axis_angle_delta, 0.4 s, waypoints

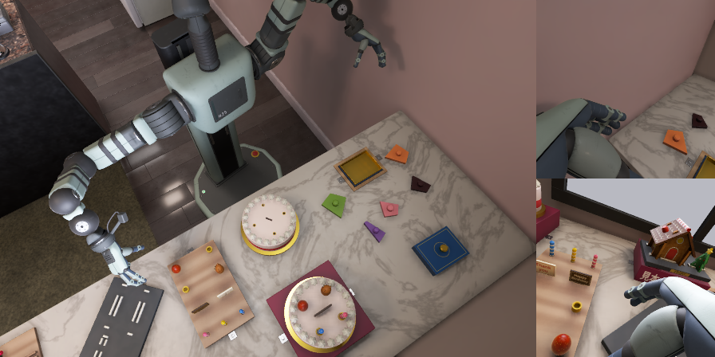R 372 -522 165, 22 40 -89, 87 -49 0, 81, tips 13 -11 103, 20 89 104, 5 90 105, -9 34 56. L 336 447 265, 59 -48 -66, -52 -84 15, 81, tips 13 10 103, 18 -89 104, 3 -89 105, -11 -90 102. Base. Camera 799 -333 1133, -37 25 -90, 64 77 -5

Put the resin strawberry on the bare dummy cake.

right position: 1.6 2.6 -6.1; rotation: 0.04 0.59 -0.81 0.5; gripper: 6.4; thumb: 0.0 1.2 0.2; index: 0.0 -1.5 0.1; middle: 0.0 -1.3 0.0; ring: 0.1 0.0 0.0
left position: 0.0 0.0 0.0
base: 0.0 0.0 0.0
